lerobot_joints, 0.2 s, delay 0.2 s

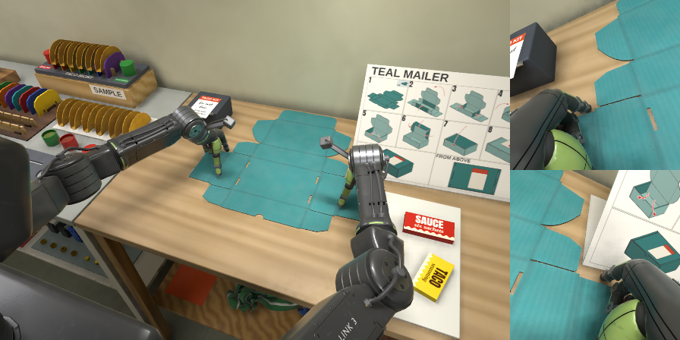R joints 66 23 -55 44 47 -59 36, 707 -249 854, -6 20 -98, 96 -26 -11, 74, tips 15 -12 123, 15 110 122, 6 44 75, -10 40 66, -21 39 60. L joints 71 13 -70 41 52 -57 49, 710 138 856, -7 -20 -98, -96 -25 12, 73, tips 15 12 123, 16 -108 123, 6 -44 75, -10 -40 67, -21 -39 60. Torso joints 425. Base. Camera 23 -297 1580, 65 31 -69, 37 -93 -7
{"right_j1.pos": 65.6, "right_j2.pos": 22.8, "right_j3.pos": -54.5, "right_j4.pos": 44.4, "right_j5.pos": 47.4, "right_j6.pos": -58.8, "right_j7.pos": 36.0, "right_grip.pos": 78, "right_thumb_x.pos": 15.1, "right_thumb_y.pos": -12.3, "right_thumb_z.pos": 123.0, "right_index_x.pos": 15.2, "right_index_y.pos": 110.5, "right_index_z.pos": 121.7, "right_middle_x.pos": 5.7, "right_middle_y.pos": 43.9, "right_middle_z.pos": 74.7, "right_ring_x.pos": -9.6, "right_ring_y.pos": 39.8, "right_ring_z.pos": 66.4, "right_little_x.pos": -21.1, "right_little_y.pos": 38.7, "right_little_z.pos": 59.6, "left_j1.pos": 71.5, "left_j2.pos": 13.4, "left_j3.pos": -70.3, "left_j4.pos": 40.8, "left_j5.pos": 52.0, "left_j6.pos": -57.3, "left_j7.pos": 48.5, "left_grip.pos": 76, "left_thumb_x.pos": 15.1, "left_thumb_y.pos": 12.3, "left_thumb_z.pos": 123.0, "left_index_x.pos": 16.2, "left_index_y.pos": -108.1, "left_index_z.pos": 122.9, "left_middle_x.pos": 6.3, "left_middle_y.pos": -43.9, "left_middle_z.pos": 74.7, "left_ring_x.pos": -9.7, "left_ring_y.pos": -39.8, "left_ring_z.pos": 66.6, "left_little_x.pos": -21.4, "left_little_y.pos": -39.4, "left_little_z.pos": 59.9, "t1.pos": 424.6, "forward.pos": 0.0, "left.pos": 0.0, "turn_left.pos": 0.0}

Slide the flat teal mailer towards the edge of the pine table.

{"right_j1.pos": 65.7, "right_j2.pos": 22.0, "right_j3.pos": -54.5, "right_j4.pos": 42.3, "right_j5.pos": 48.1, "right_j6.pos": -58.8, "right_j7.pos": 34.8, "right_grip.pos": 73, "right_thumb_x.pos": 14.9, "right_thumb_y.pos": -12.0, "right_thumb_z.pos": 123.1, "right_index_x.pos": 14.8, "right_index_y.pos": 100.7, "right_index_z.pos": 125.5, "right_middle_x.pos": 5.7, "right_middle_y.pos": 43.9, "right_middle_z.pos": 74.6, "right_ring_x.pos": -9.6, "right_ring_y.pos": 39.8, "right_ring_z.pos": 67.0, "right_little_x.pos": -20.9, "right_little_y.pos": 38.6, "right_little_z.pos": 59.5, "left_j1.pos": 71.5, "left_j2.pos": 12.6, "left_j3.pos": -70.2, "left_j4.pos": 38.9, "left_j5.pos": 52.6, "left_j6.pos": -57.3, "left_j7.pos": 47.5, "left_grip.pos": 74, "left_thumb_x.pos": 15.1, "left_thumb_y.pos": 12.0, "left_thumb_z.pos": 123.1, "left_index_x.pos": 14.6, "left_index_y.pos": -103.6, "left_index_z.pos": 124.7, "left_middle_x.pos": 6.3, "left_middle_y.pos": -43.9, "left_middle_z.pos": 74.6, "left_ring_x.pos": -9.7, "left_ring_y.pos": -39.8, "left_ring_z.pos": 67.2, "left_little_x.pos": -21.3, "left_little_y.pos": -39.5, "left_little_z.pos": 59.9, "t1.pos": 424.3, "forward.pos": -68.4, "left.pos": 27.8, "turn_left.pos": 0.4}
